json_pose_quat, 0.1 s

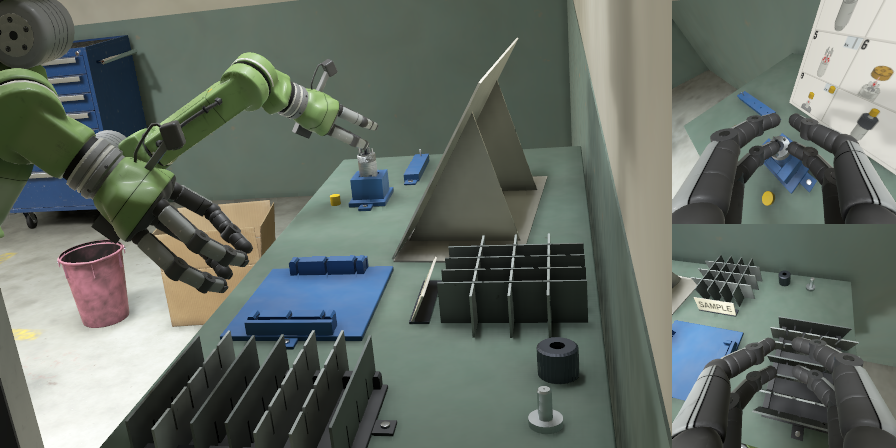R 598 -305 167, 69 16 -71, 23 -97 0, 17, tips 18 -16 146, 18 17 146, -18 17 146, -18 -17 146. L 583 393 135, 57 63 -53, 67 -73 -16, 8, tips 18 13 147, 18 -12 146, -18 -13 146, -18 12 146. Base. Camera 947 -1048 469, -28 91 -32, 96 25 -12
{"right": {"position": [0.598, -0.305, 0.167], "rotation": [0.044, -0.918, -0.107, -0.380], "gripper": 0.017, "thumb": [0.018, -0.016, 0.146], "index": [0.018, 0.017, 0.146], "middle": [-0.018, 0.017, 0.146], "ring": [-0.018, -0.017, 0.146]}, "left": {"position": [0.583, 0.393, 0.135], "rotation": [0.237, -0.829, -0.281, -0.422], "gripper": 0.008, "thumb": [0.018, 0.013, 0.147], "index": [0.018, -0.012, 0.146], "middle": [-0.018, -0.013, 0.146], "ring": [-0.018, 0.012, 0.146]}, "base": [0.000, 0.000, 0.000]}

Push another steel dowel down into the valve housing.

{"right": {"position": [0.599, -0.304, 0.167], "rotation": [0.043, -0.918, -0.107, -0.380], "thumb": [0.018, -0.017, 0.146]}, "left": {"position": [0.584, 0.393, 0.128], "rotation": [0.237, -0.830, -0.281, -0.420], "thumb": [0.018, 0.012, 0.146], "index": [0.018, -0.011, 0.146], "middle": [-0.018, -0.012, 0.146], "ring": [-0.018, 0.013, 0.146]}}
